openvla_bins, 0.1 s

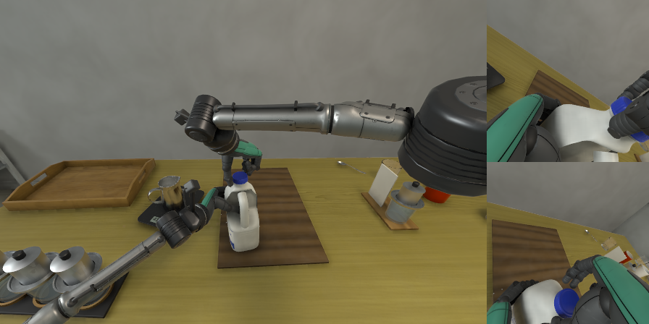R -11 37 508, 0 83 56, 65 -43 63, 51, tips 15 14 124, 24 79 126, 6 79 125, -10 40 65, -22 39 57. L -8 113 582, 91 10 40, 33 40 -85, 61, tips 5 -5 123, 21 -80 126, 5 -82 126, -11 -86 121, -26 -90 109. Base. Head 0 24. Camera 703, 0 -85 -53

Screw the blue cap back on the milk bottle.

128 128 128 128 120 123 135 128 128 128 128 128 128 128 128 128 128 128 128 129 128 129 128 128 128 128 128 128 121 128 128 128 128 128 128 128 128 128 128 128 128 128 128 128 128 128 128 128 128
